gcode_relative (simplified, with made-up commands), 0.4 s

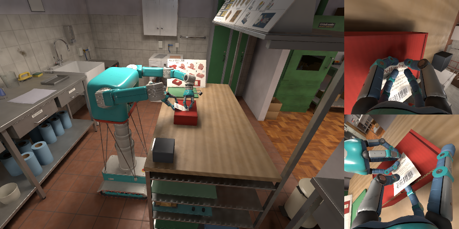R 454 -27 117, 83 2 -56, -56 -1 -83, 16, tips 0 -14 123, 93 0 112, 0 16 124, -96 0 108. L 550 -33 98, 2 -56 -83, 73 -56 40, 22, tips 0 16 123, 18 0 124, 0 -19 124, -16 0 123. Base. Camera 507 -1117 688, -6 85 -52, 100 8 3

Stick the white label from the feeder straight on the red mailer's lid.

T1 G91 G1 X-6.1 Y-0.3 Z1.7 A0.0 B-0.2 C-0.1 S11.9
T1 M100 (middle) 0.0 -0.9 -0.7
T2 G91 G1 X0.0 Y0.5 Z-0.2 A0.0 B0.0 C0.0 S26.0
T2 M100 (middle) 0.0 1.6 -0.4
